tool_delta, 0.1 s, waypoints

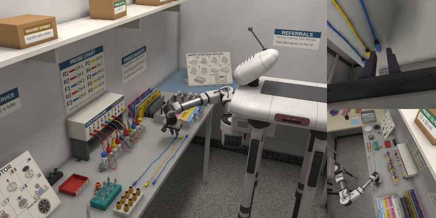R 75 1046 1840, 17 91 38, -90 -1 44, 23. Base. Camera 1934, 0 43 90, 100 0 0

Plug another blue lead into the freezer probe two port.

R509496518 B500500500
